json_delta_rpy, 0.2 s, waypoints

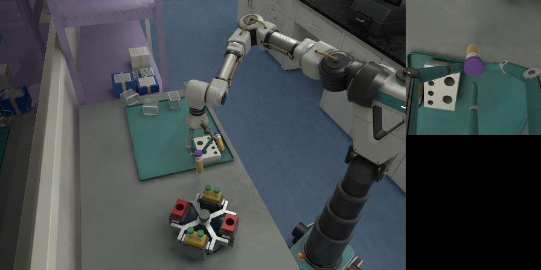R 356 -529 146, 0 -1 -100, 72 -69 1, 35, tips 0 -24 199, 22 13 200, -18 10 199. Base. Camera 955 177 1054, -50 -56 -66, -75 66 1

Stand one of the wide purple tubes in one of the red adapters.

{"arm": {"position": {"x": 1.0, "y": 3.6, "z": 4.6}, "rotation": {"roll": 0.2, "pitch": 0.2, "yaw": 0.0}, "grip": 0.18, "thumb": {"thumb_x": 0.0, "thumb_y": 1.4, "thumb_z": -0.5}, "index": {"index_x": -2.1, "index_y": -2.3, "index_z": -0.7}, "middle": {"middle_x": -0.6, "middle_y": 0.6, "middle_z": 0.1}}, "base": {"forward": 0.1, "left": 0.0, "turn_left": 0.0}}
